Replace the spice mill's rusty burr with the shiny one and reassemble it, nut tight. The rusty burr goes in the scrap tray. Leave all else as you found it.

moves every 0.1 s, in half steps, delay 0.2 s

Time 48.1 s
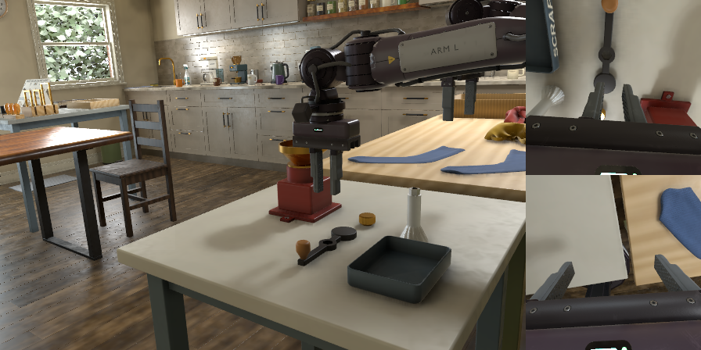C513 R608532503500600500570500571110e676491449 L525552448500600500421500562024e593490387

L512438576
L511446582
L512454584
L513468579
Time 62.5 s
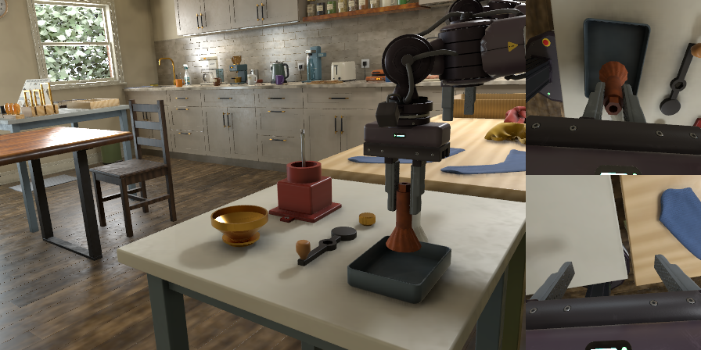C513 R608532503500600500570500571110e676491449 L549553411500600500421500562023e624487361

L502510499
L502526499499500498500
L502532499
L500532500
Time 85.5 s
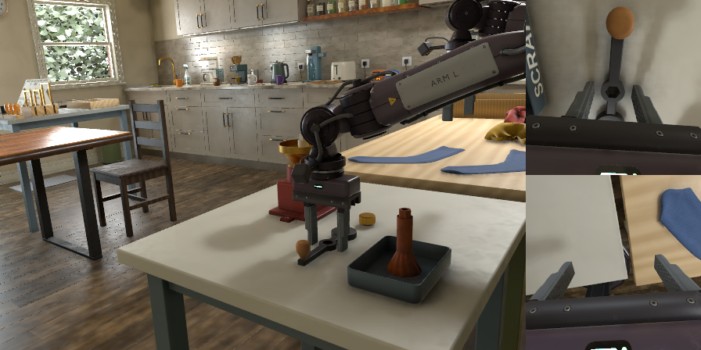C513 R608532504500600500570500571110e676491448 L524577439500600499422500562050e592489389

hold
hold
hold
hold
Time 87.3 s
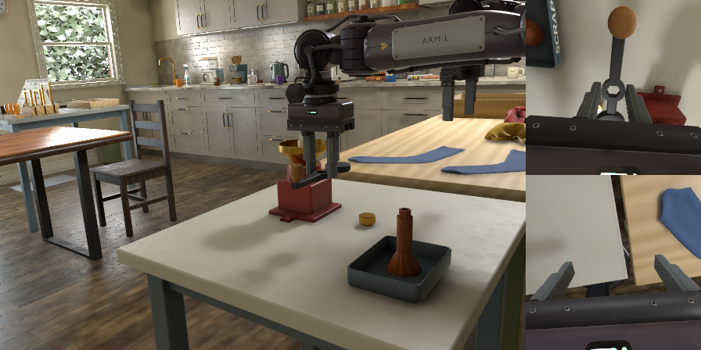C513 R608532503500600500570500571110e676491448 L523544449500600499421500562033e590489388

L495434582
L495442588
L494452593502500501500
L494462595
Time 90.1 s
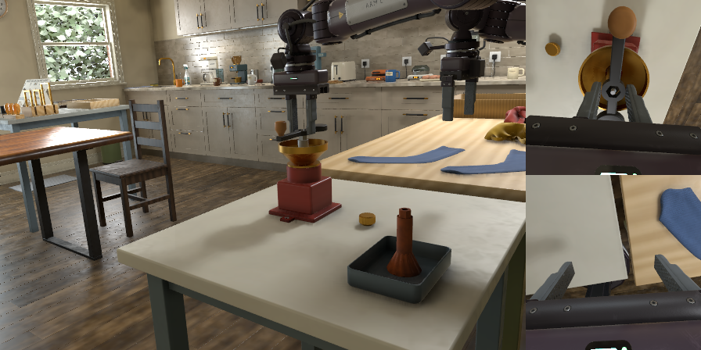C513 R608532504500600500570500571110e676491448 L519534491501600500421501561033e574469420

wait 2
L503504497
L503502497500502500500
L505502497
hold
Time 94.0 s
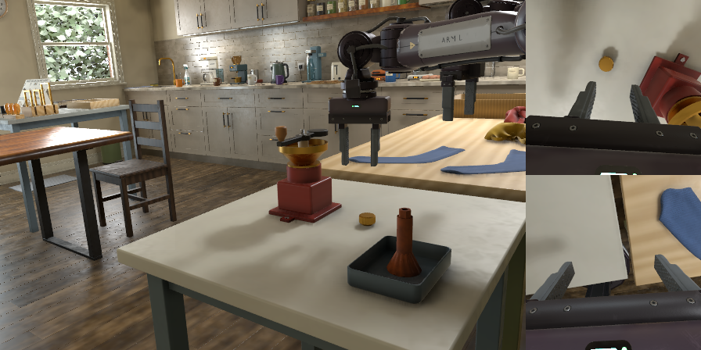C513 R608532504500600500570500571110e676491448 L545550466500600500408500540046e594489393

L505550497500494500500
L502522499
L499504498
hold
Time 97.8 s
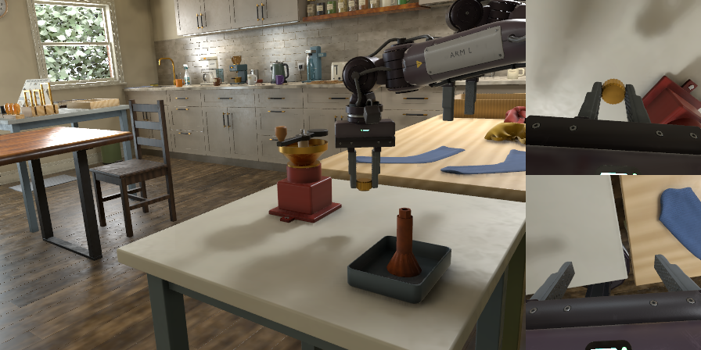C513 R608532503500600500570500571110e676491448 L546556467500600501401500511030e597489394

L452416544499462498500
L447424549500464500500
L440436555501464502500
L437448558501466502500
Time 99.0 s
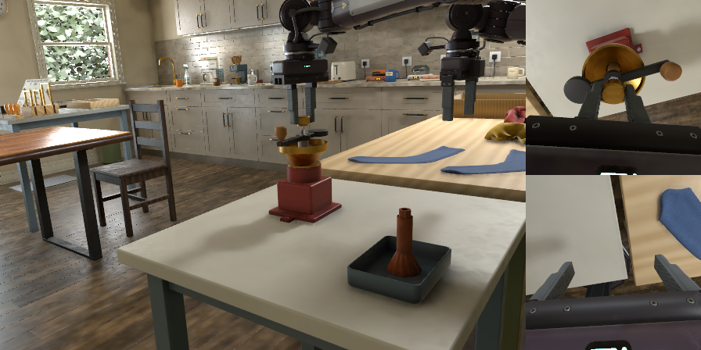C513 R608532504500600500570500571110e677491448 L519528491500600500413500451030e575467423

hold
hold
hold
L502498493
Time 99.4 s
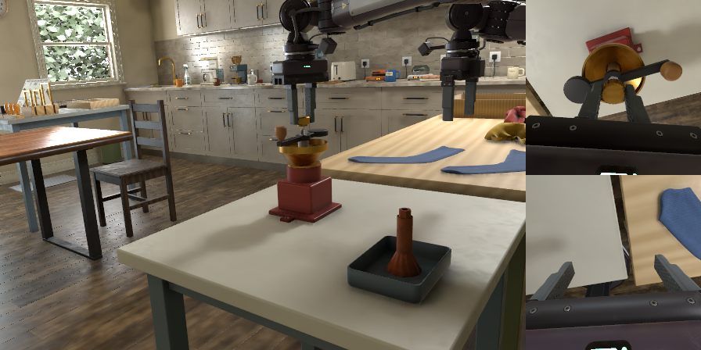C513 R608532504500600500570500571110e676491448 L519528491500600500413500451030e575467423

L502496493
hold
hold
hold
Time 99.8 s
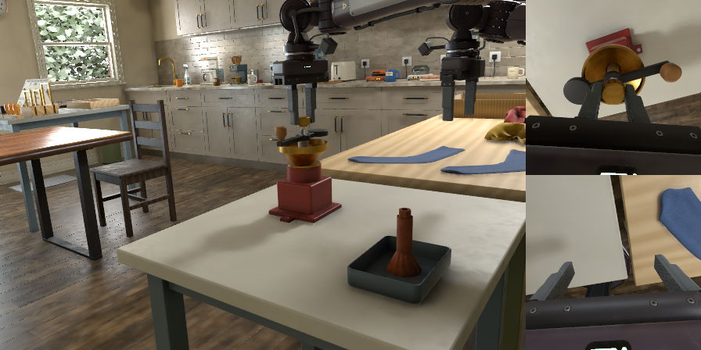C513 R608532504500600500570500571110e676491448 L519528491500600500413500451030e575467423

L501498498
L501500498
L501506498
L501510498
L503512497
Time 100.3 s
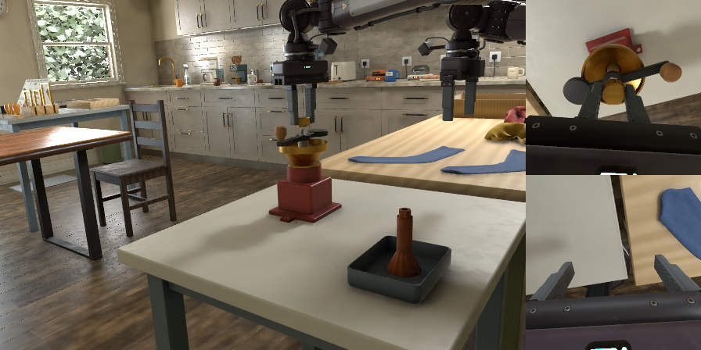C513 R608532504500600500570500571110e676491448 L519529491500600500413500451030e575467423

L503510497
L503506497
hold
hold
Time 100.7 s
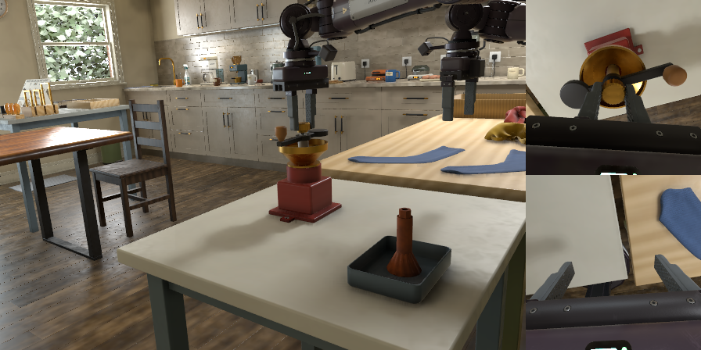C513 R608532504500600500570500571110e676491448 L519531491500600500413500451030e575467423

hold
L501500498500514500500
L501500498500536500500
L501500498500568500500
L501500498500596500500
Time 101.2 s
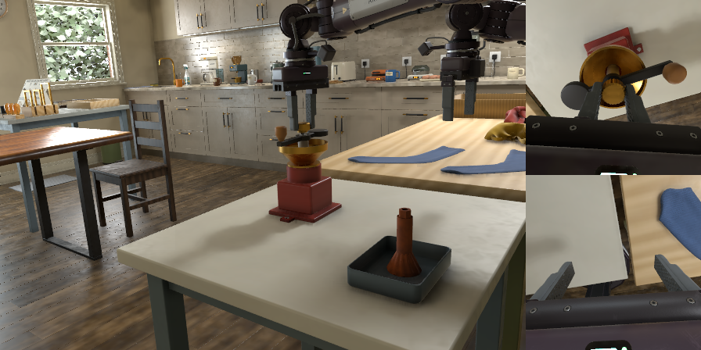C513 R608532503500600500570500571110e676491448 L519531491500600500409500458030e575467423

L501500498500608500500
L501500498500610500500
L501500498500610500500
L501500498500610500500
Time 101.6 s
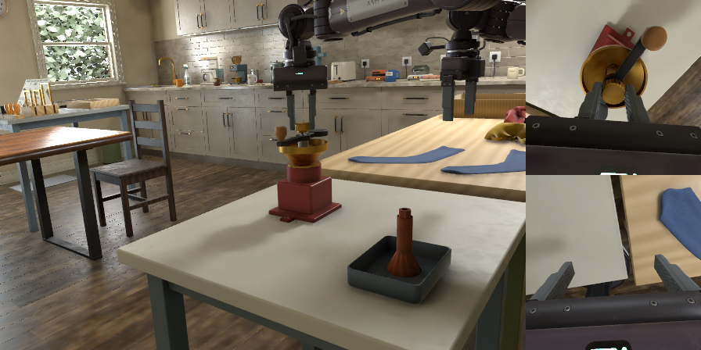C513 R608532503500600500570500571110e676491448 L519531491500600500404500528030e574469420

L501500498500608500500
L501500498500608500500
L501500498500608500500e475486498
L501500498500608500500
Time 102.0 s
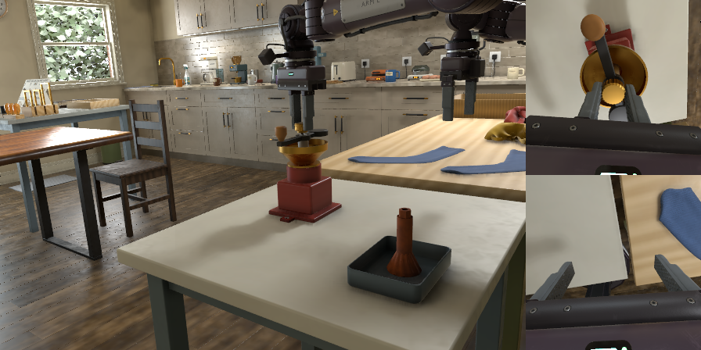C513 R608532503500600500570500571110e676491448 L519531491500600500457500590030e573471417

L501500498500608500500
L501500498500608500500
L501500498500608500500
L501500498500608500500
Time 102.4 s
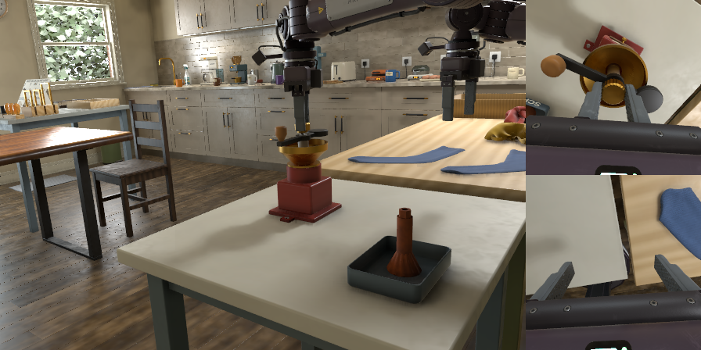C513 R608532503500600500570500571110e676491448 L519531491500600500538500593030e568468417

L501500498501608502500
L501500498501608502500
L501500498500608500500
L501500498498608501500
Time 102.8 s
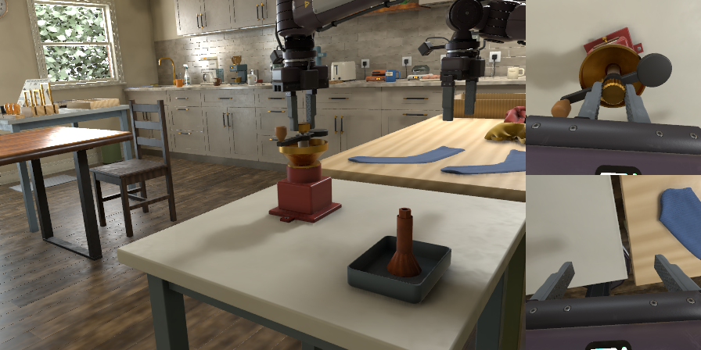C513 R608532503500600500570500571110e676491448 L519531491500600500594500534030e563463418

L501500498501608502500
L501500498500608500500
L501500498500608500500
L501500498501608502500
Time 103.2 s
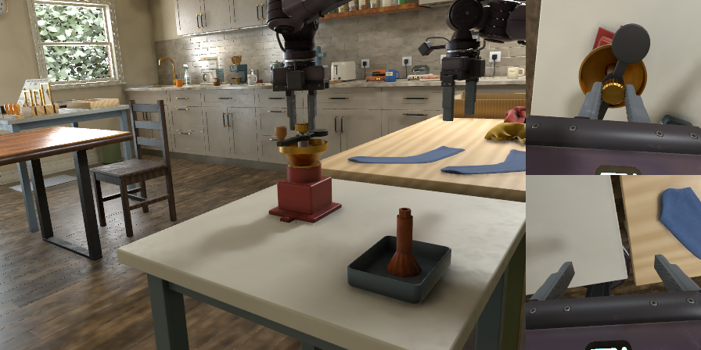C513 R608532503500600500570500571110e676491448 L519532491500600500588500453030e557456420

L501500498501608502500
L501500498500600500500
L501500498501562502500
hold
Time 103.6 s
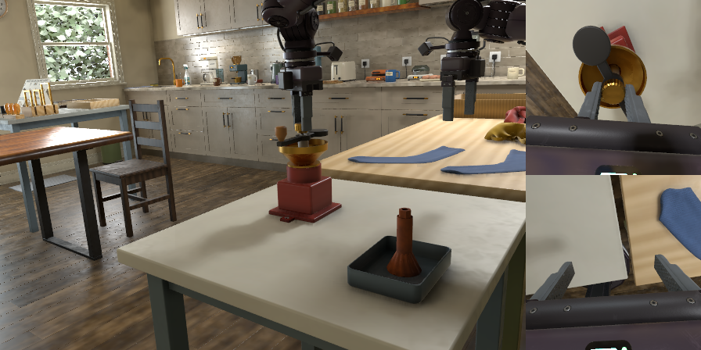C513 R608532504500600500570500571110e676491448 L519532491500600500526500403030e555450422

L501500498500502500500
hold
hold
L503498497500500500500
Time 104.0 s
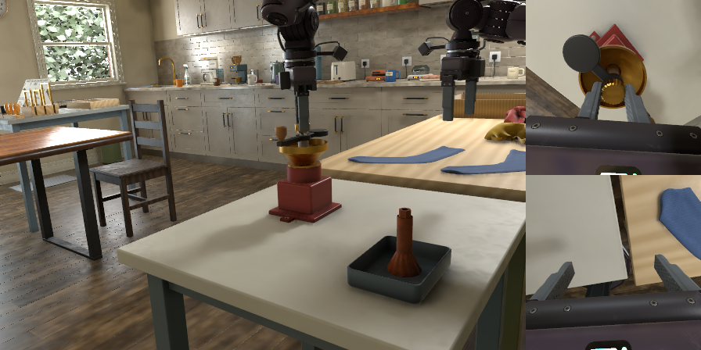C513 R608532504500600500570500571110e676491448 L519532491500600500507500400030e555448423

hold
hold
hold
L501498498500496500511
L501498498500494500500
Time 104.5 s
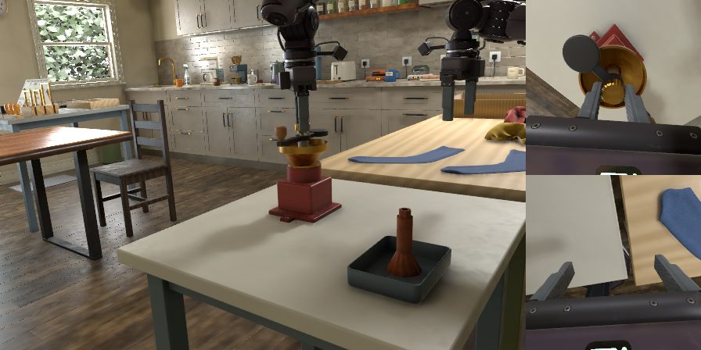C513 R608532504500600500570500571110e676491448 L519532491500600500507500400030e555448423

L501498498501486502500
L501498498501474502500
L503498495500442500500
L505496495500412500500
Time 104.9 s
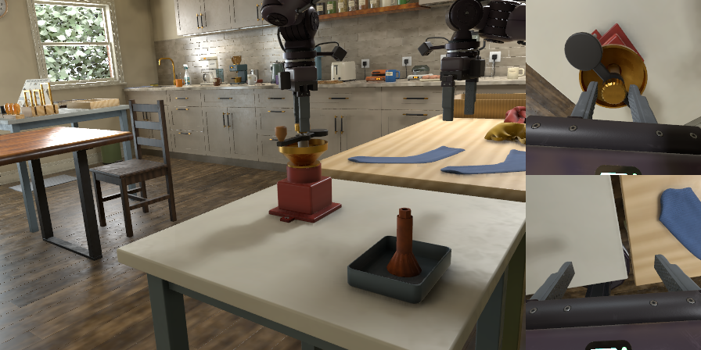C513 R608532504500600500570500571110e676491448 L519532491500600500515500401041e555448423

L505496497500398500500
L505496497500396500500
L503498497500396500500
L503498497500394500500
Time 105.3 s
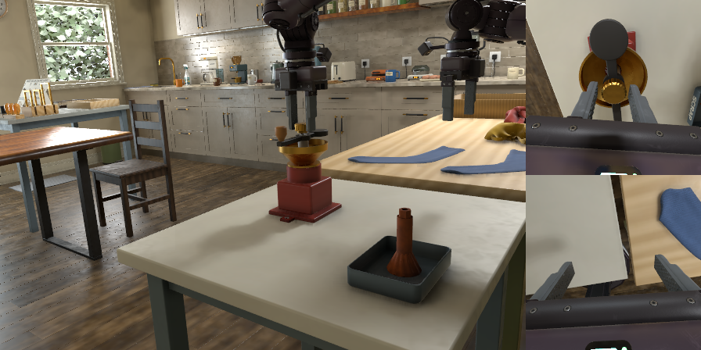C513 R608532503500600500570500571110e676491448 L519532491500600500573500431041e556452421

L503498497500394500500
L503498497501396502500
L503498497501396502500
L503498497500396500500
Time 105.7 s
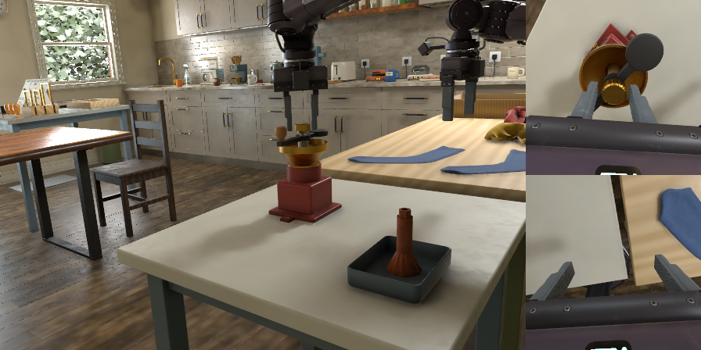C513 R608532504500600500570500571110e676491448 L519532491500600500600500505041e558457420

L503498497500396500500
L503498497500396500500
L503498497501396502500
L504498499501398502500
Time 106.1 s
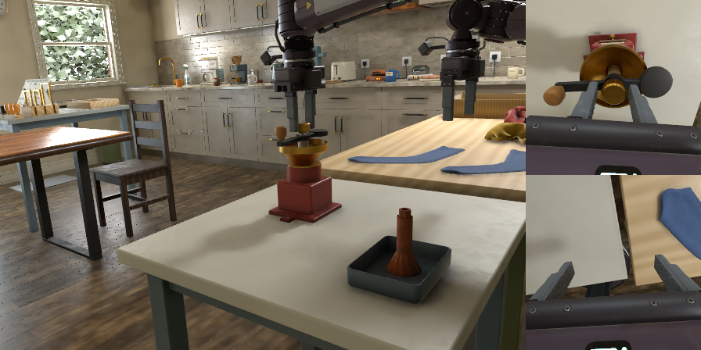C513 R608532503500600500570500571110e676491448 L519532490500600500565500576041e564464418

L501498498501398502500
L501498498500402500479
L504498499500434500500
L501498498501472502500
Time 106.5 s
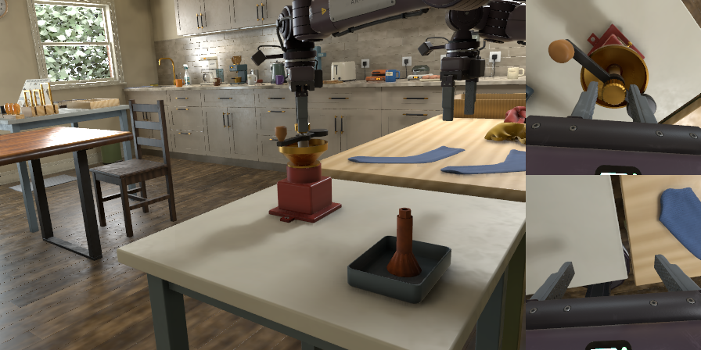C513 R608532503500600500570500571110e676491448 L519532490500600500492500600041e569469417

L501498498
L501498496500512500500
L501498496500554500500
L501498498500592500500
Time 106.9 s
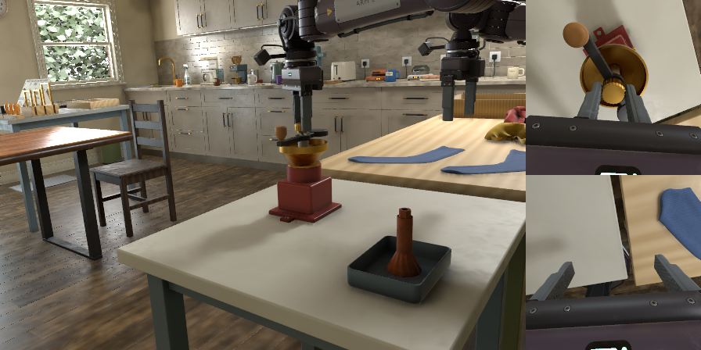C513 R608532504500600500570500571110e676491448 L519532491500600500472500596031e571470417

L501498498500608500500
L501498498500612500500
L501498498500614500500e463464510
L501498498500614500500
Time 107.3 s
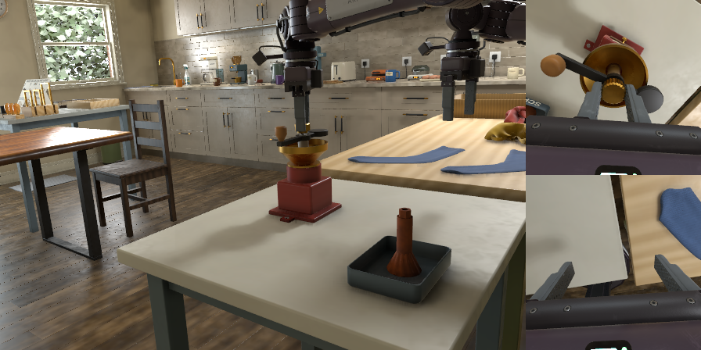C513 R608532503500600500570500571110e676491448 L519532491500600500538500592031e568468417

L501498498500612500500
L501498498500612500500
L501498498500614500500
L501498498500614500500
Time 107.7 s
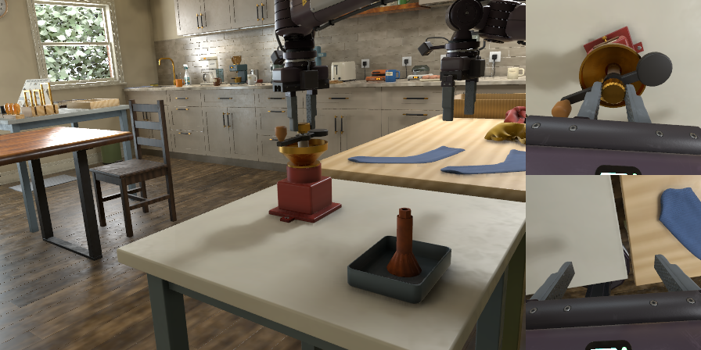C513 R608532503500600500570500571110e676491448 L519532491500600500595500532031e562462418

L501498498500612500500
L501498498500610500500
L501498498500610500500
L503498497500612500500
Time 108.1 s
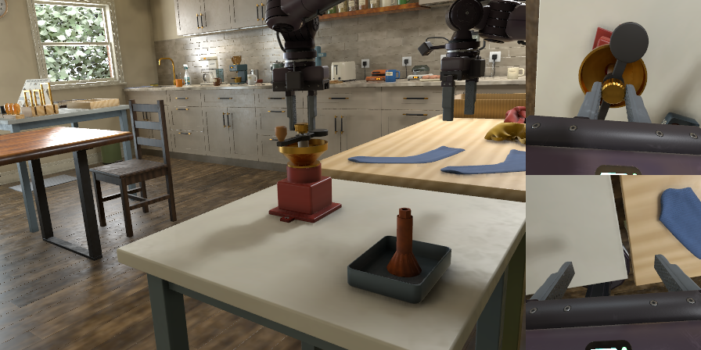C513 R608532503500600500570500571110e676491448 L519532491500600500586500449031e557454420

L503498497500612500500
L503498497500610500500
L503498497500610500500
L503498497500610500500
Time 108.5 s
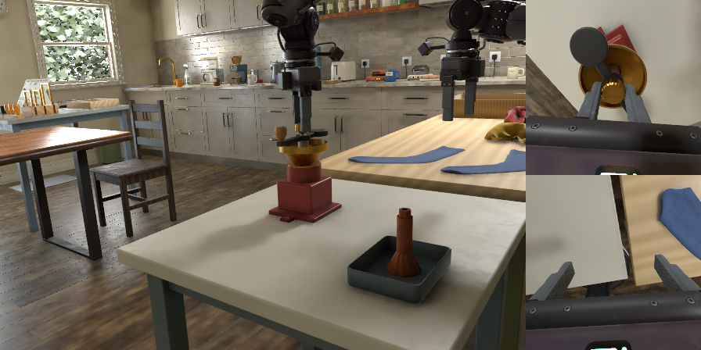C513 R608532503500600500570500571110e676491448 L519532491500600500528500404031e555449423

L503498497500612500500e502492508
L503498497500612500500
L503498497500610500500e503498503
L503498495500610500500
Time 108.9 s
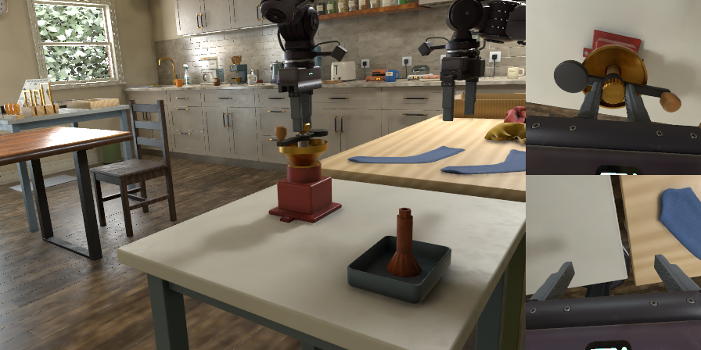C513 R608532503500600500570500571110e676491448 L519532491500600500438500422031e555446424

L503498495500612500500e501496504
L503498495500604500500
L503498495500564500500
hold
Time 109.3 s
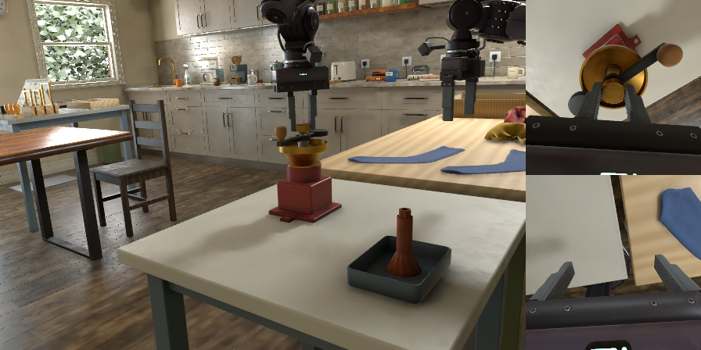C513 R608532504500600500570500571110e676491448 L519532491500600500400500494031e555446425

hold
hold
L501498496500500500511
L501498496500496500500
L501498496500488500500
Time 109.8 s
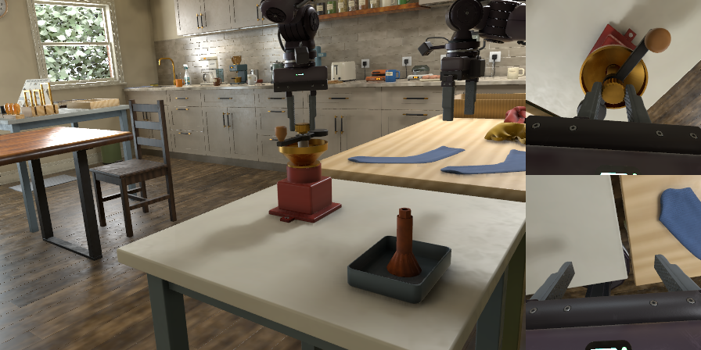C513 R608532503500600500570500571110e676491448 L519532491500600500401500513031e555445425

L501498496500474500500
L501498496501442502500
L505498495500410500500
L505496495500394500500e502516491
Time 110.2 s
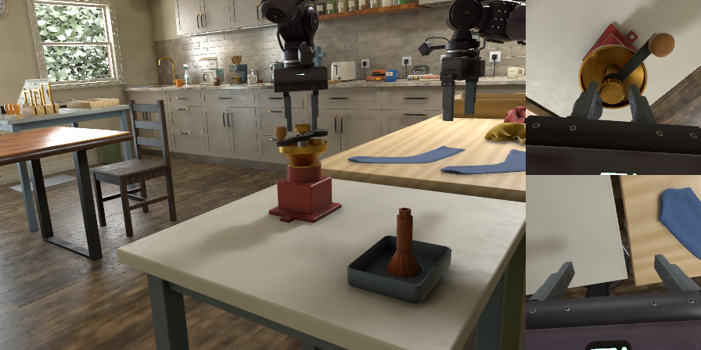C513 R608532504500600500570500571110e676491448 L518532491500600500400500497042e555445425

L507496496500392500500
L505498497501394502500
L503498497501394502500
L503498497500392500500
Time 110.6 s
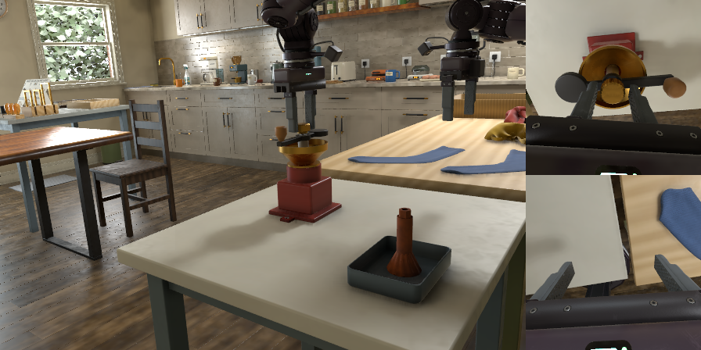C513 R608532503500600500570500571110e676491448 L519532491500600500432500427042e555449422

L503498497500392500500
L505498497500394500500
L505498497500394500500e518530491
L503498497501392502500
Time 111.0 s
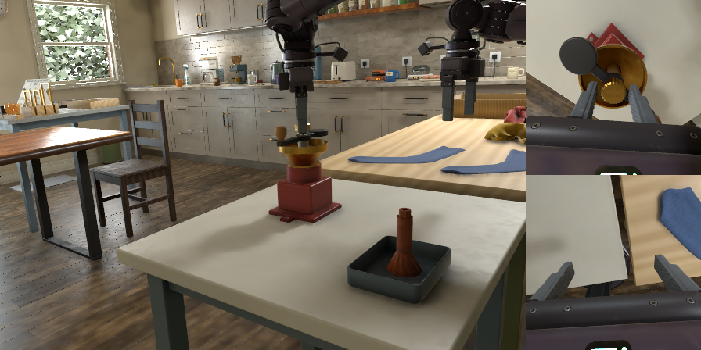C513 R608532504500600500570500571110e676491448 L519532491500600500508500400042e557454421

L503498497501392502500
L503496497500394500500
L503498497500394500500
L501498498501394502500
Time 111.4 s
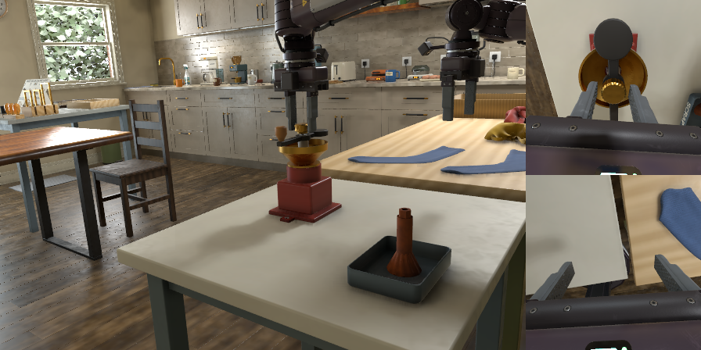C513 R608532503500600500570500571110e676491448 L519532491500600500579500438042e562462418

L504498499501396502500
L504498499500396500500
L501498498500394500500
L502498499501394502500
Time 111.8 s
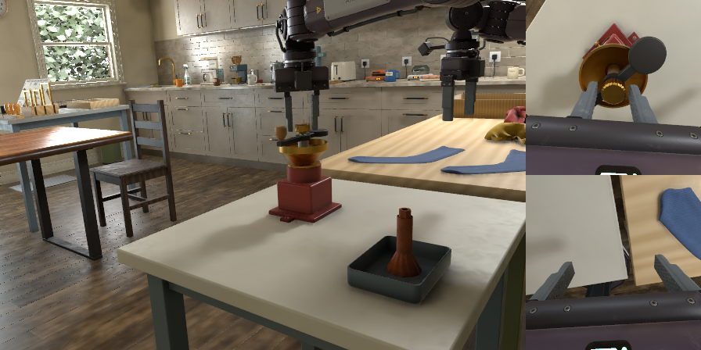C513 R608532503500600500570500571110e676491448 L519532490500600500599500515042e567468417

L503498497501394502500
L501498498500394500500
L501498498500394500500
L501498498501394502500
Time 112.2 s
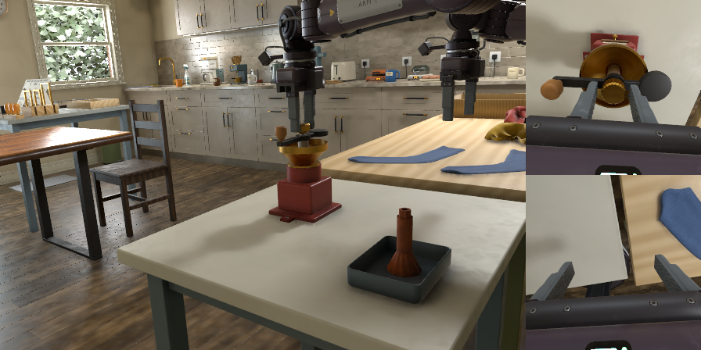C513 R608532504500600500570500571110e676491448 L519532490500600500556500583042e572471417

L501498498501400502479
L501498498500434500500
L501498498500472500500
L501498498500494500500
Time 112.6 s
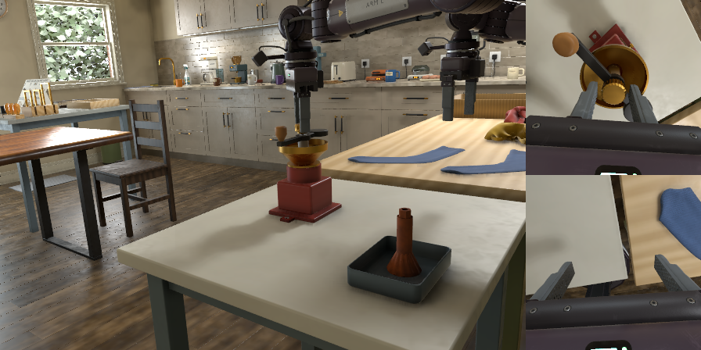C513 R608532504500600500570500571110e676491448 L519532491500600500483500599042e574471418

L501498498500512500500
L501498498500552500500
L501498498500592500500
L501498498500608500500
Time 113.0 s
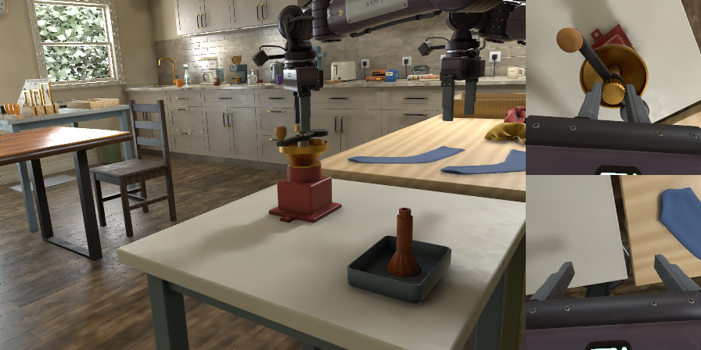C513 R608532504500600500570500571110e676491448 L519532491500600500486500599030e574470419

L501498498500612500500
L501498498500612500500
L501498498500610500500
L501498498500610500500
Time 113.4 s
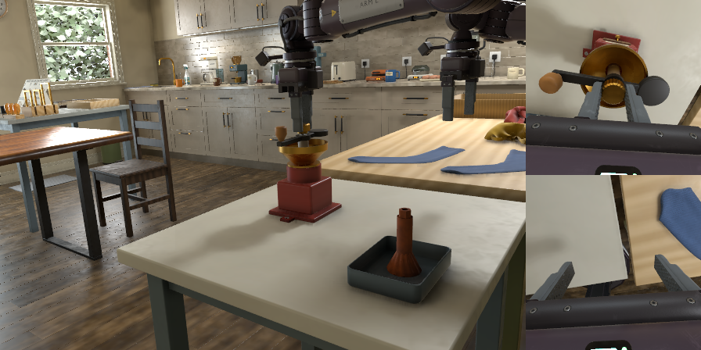C513 R608532503500600500570500571110e676491448 L519532491500600500563500578030e572471417

L501498498500610500500
L501498498500610500500
L501498498500610500500
L501498498500610500500
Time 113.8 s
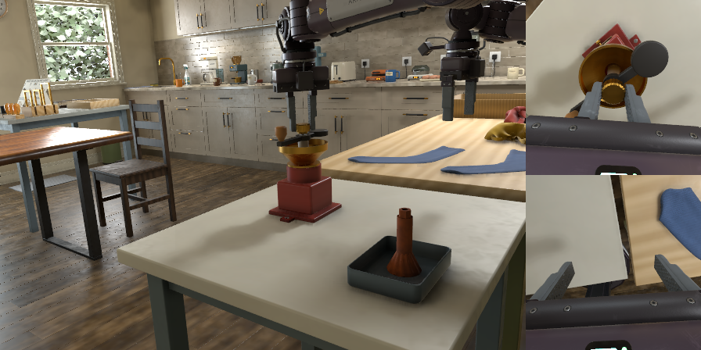C513 R608532504500600500570500571110e676491448 L519532491500600500600500504030e568469417

L501498498500610500500
L501498498500610500500
L501498498500610500500
L501498498500610500500
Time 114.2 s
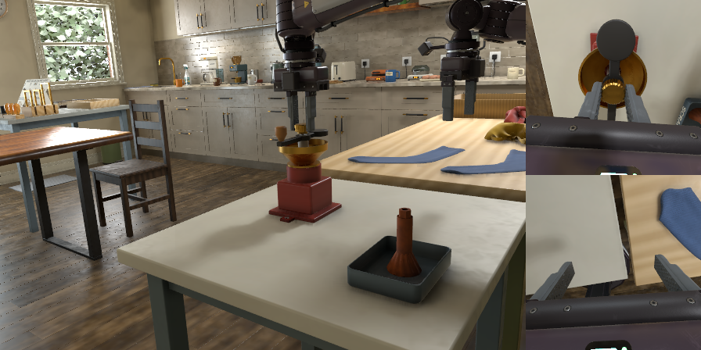C513 R608532503500600500570500571110e676491448 L519532491500600500569500428030e562463418

L501498498500610500500
L501498498500610500500
L501498498500610500500
L501498498500610500500
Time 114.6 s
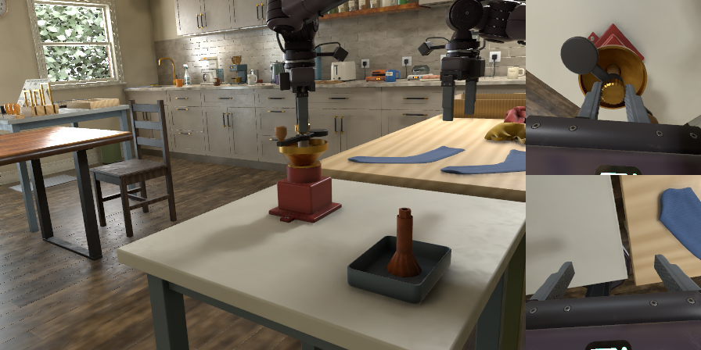C513 R608532503500600500570500571110e676491448 L519532491500600500491500400030e557455420

L501498498500610500500
L501498498500610500500
L501498498500610500500
L501498498500610500500
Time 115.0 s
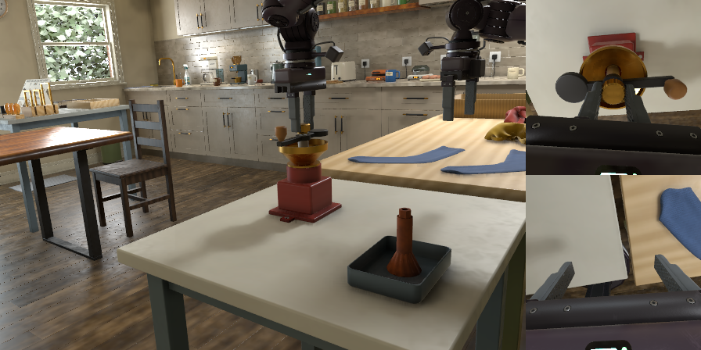C513 R608532503500600500570500571110e676491448 L519532491500600500419500441030e555449423

L501498498500602500500
L501498498500562500500
L501498498500522500500
hold
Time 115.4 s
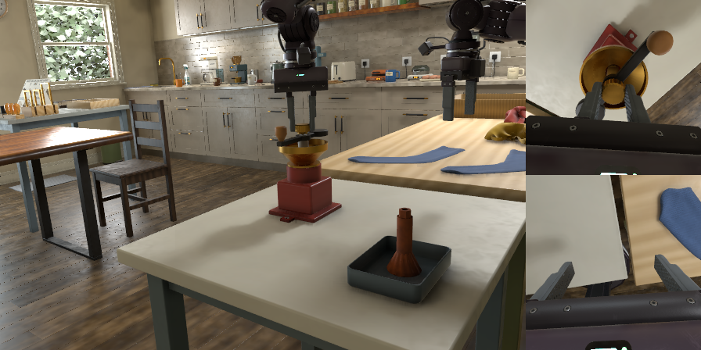C513 R608532503500600500570500571110e676491448 L519532491500600500401500514030e555445425

hold
L503498497500500500500
hold
hold
hold
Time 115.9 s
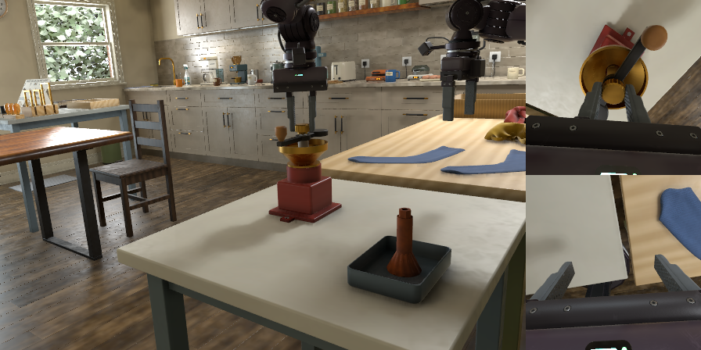C513 R608532503500600500570500571110e676491448 L519532491500600500402500520030e555444425

L503498497500500500500
hold
hold
hold
L503498497500498500511
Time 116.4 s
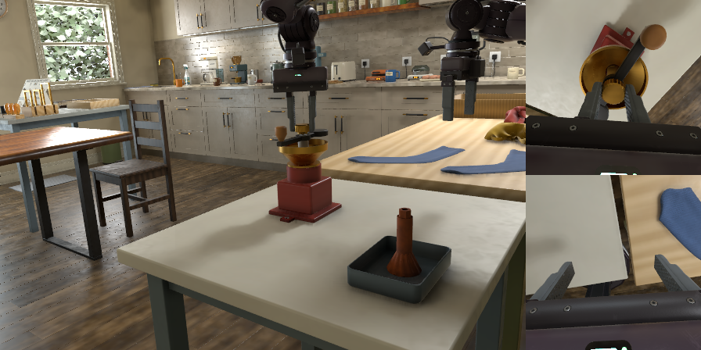C513 R608532503500600500570500571110e676491448 L519532491500600500402500521030e555445425

L503498497500494500500
L501498498500490500500
L501498498500484500500
L501498498500472500500
L503500497500440500500
L505498497501408502500
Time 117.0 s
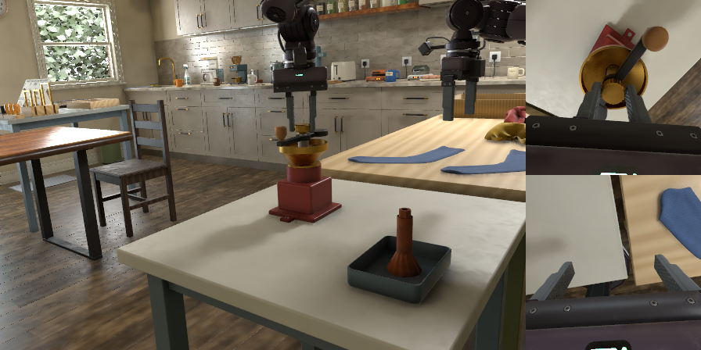C513 R608532503500600500570500571110e676491448 L519532491500600500401500515040e555444426

L505496495501394502500
L505496495500390500500
L505498495502390499500
L505498497501390502500
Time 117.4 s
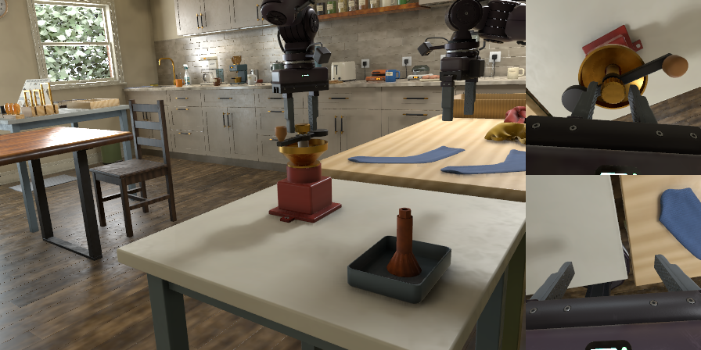C513 R608532504500600500570500571110e676491448 L518532491500600500411500455041e555447424

L503496497500390500500e506522492
L503496497500392500500
L503498495500392500500
L505498497500392500500
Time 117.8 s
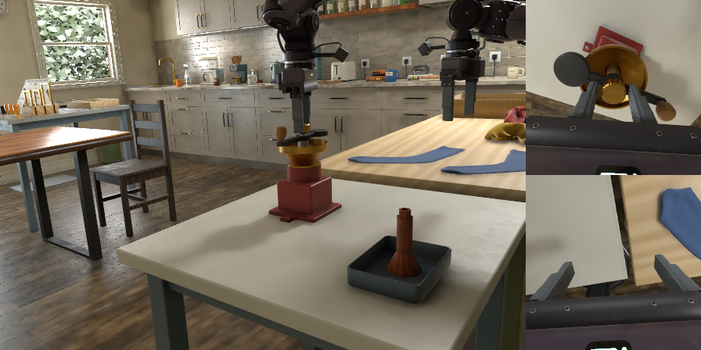C513 R608532503500600500570500571110e676491448 L519532491500600500474500403041e556451422

L505498497500392500500
L503498497501392502500
L503498497501392502500
L503498497500392500500
